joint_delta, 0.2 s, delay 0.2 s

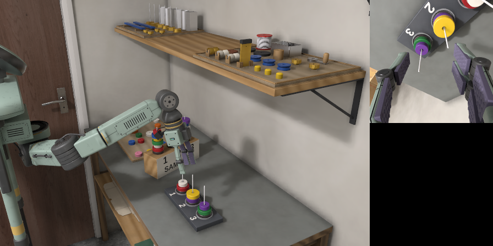R joints 79 108 -72 69 -89 101 -141, 691 -440 199, 17 -20 -97, 74 68 0, 60. Torso joints 575. Base. Camera 206 -1404 822, 41 82 -39, 89 -45 -2

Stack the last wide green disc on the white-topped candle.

R580495556756582536694500 B500500500
